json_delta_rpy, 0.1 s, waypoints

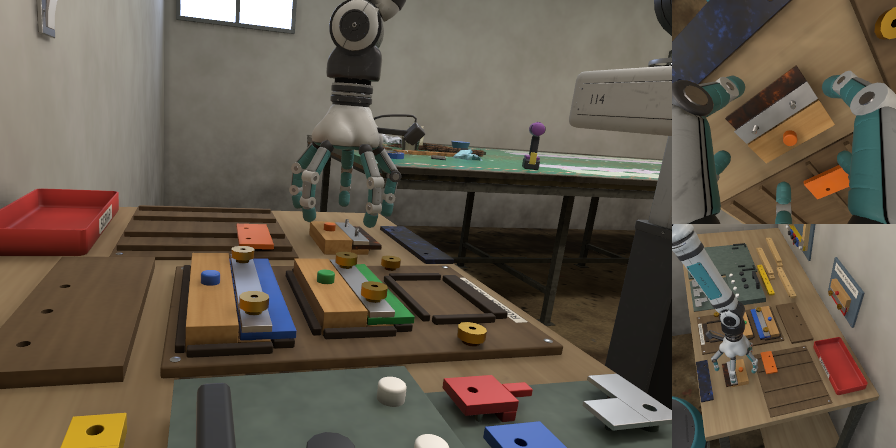R 481 -166 49, 0 0 -100, 100 2 0, 125, tips 0 -71 146, 67 -22 147, 41 57 147, -42 57 146, -67 -22 147. Base. Camera 672 543 195, -24 -94 -23, -97 23 8

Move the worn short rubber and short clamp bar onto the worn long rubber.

{"arm": {"position": {"x": -1.2, "y": -4.9, "z": -20.0}, "grip": 0.80, "thumb": {"thumb_x": 0.0, "thumb_y": -0.1, "thumb_z": -0.1}, "index": {"index_x": 0.4, "index_y": -0.3, "index_z": -0.1}, "middle": {"middle_x": 0.2, "middle_y": 0.5, "middle_z": -0.1}, "ring": {"ring_x": -0.3, "ring_y": 0.3, "ring_z": 0.3}, "little": {"little_x": -0.5, "little_y": -0.2, "little_z": -0.1}}, "base": {"forward": 0.0, "left": 0.2, "turn_left": 0.0}}
